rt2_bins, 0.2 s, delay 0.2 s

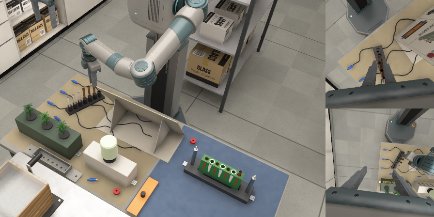R 495 -325 438, 0 0 -100, 0 100 0, 90. L 449 -109 129, 0 0 -100, 43 90 0, 21. Base. Camera 1415 825 1414, -59 -31 -74, -54 84 7

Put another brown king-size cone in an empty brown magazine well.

0 128 128 128 128 128 128 76 128 128 128 128 128 128 214 128 128 128
